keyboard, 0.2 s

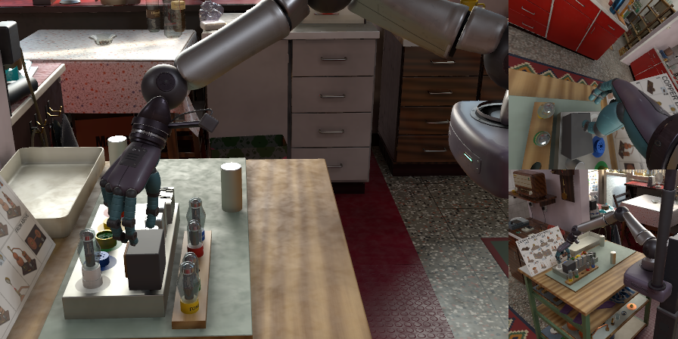R -192 527 1012, -1 100 0, -45 -1 -89, 44, tips 15 17 124, 24 76 125, 6 76 125, -10 41 63, -21 39 58. Base. Camera 703, 0 39 92, 100 1 0

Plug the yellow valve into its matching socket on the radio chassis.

> d39 f10 s8 q8 x1 thumb 0 1 0 ring 0 0 1 little 0 0 2
